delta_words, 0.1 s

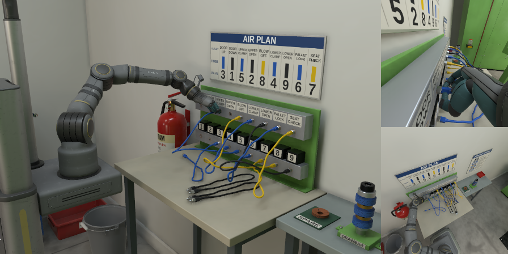R 114 372 1485, 60 75 27, 41 -1 -91, 1, tips 9 30 89, 15 49 93, 6 38 52. Base. Camera 1426, 0 28 96, 100 0 0

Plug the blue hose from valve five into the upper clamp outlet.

R away 1 tipaway 0 close 1t509520487i505477482m500499502 B500500500
